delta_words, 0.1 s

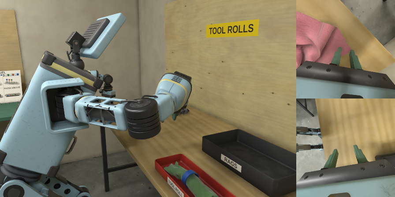R 82 339 1005, -19 86 47, 92 -1 39, 49. L -311 479 1750, -1 100 1, -76 -1 65, 26. Base. Camera 501, -1 24 97, 100 2 0

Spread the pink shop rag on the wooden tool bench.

R right 0 L down 5 B500500500
